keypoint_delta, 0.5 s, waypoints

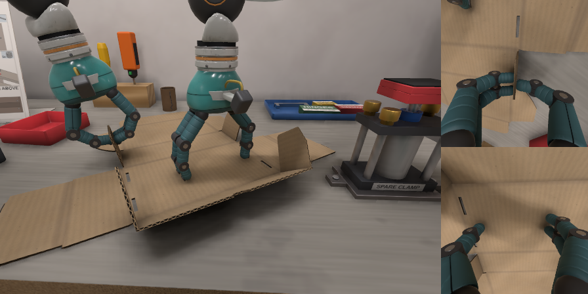R -7 181 317, -1 100 0, -87 -1 -49, 103, tips 0 -60 145, 12 60 146, -12 60 147. L -192 166 352, 19 98 10, -86 21 -46, 0, tips 0 9 129, 12 -6 130, -12 -6 130. Base. Head -22 27. Camera 199, 0 45 89, 100 0 0

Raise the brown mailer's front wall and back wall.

R501512499490499492516500505t500507501i500495501m500495501 L517488481494499508494499508t500493495i500506497m500506496 B500500500
